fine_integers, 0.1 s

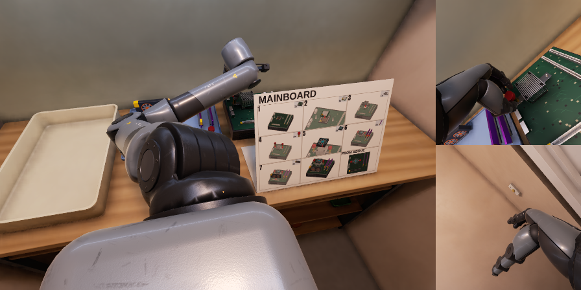R 513 -296 405, 79 61 -4, 61 -79 8, 96, tips 17 -13 122, 29 106 123, 6 107 125, -18 107 121. L 259 714 122, 1 -1 -100, -16 -99 1, 30, tips 17 -23 123, 26 -70 125, 6 -70 125, -13 -40 66. Head 79 49. Camera 64 76 578, 13 64 -75, 98 -19 0
51270,-29560,40541,-18857,-7255,-18536,9600,1684,-1268,12194,2905,10595,12350,560,10699,12462,-1797,10678,12109,25936,71406,12218,31223,-2537,135,3016,1686,-2317,12335,2559,-6970,12463,560,-6997,12492,-1312,-4039,6642,13768,8554

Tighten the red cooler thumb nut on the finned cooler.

51334,-29530,40532,-18862,-7253,-18538,9600,1682,-1266,12195,2905,10594,12351,560,10697,12462,-1797,10676,12109,25985,71556,12173,30938,5095,29,2784,1682,-2525,12335,2546,-6718,12464,560,-6700,12491,-1322,-4043,6618,13738,8556
